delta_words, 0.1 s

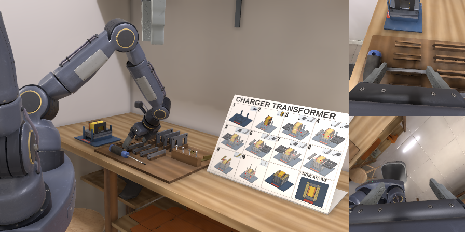R -39 12 614, 0 100 0, 20 0 -98, 110. L -145 452 1326, -48 77 43, 68 0 74, 96. Base. Camera 493, 1 25 97, 100 -3 0

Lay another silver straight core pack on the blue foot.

R right 0 tipaway 0 L up 6 tipaway 0 close 4 B500500500
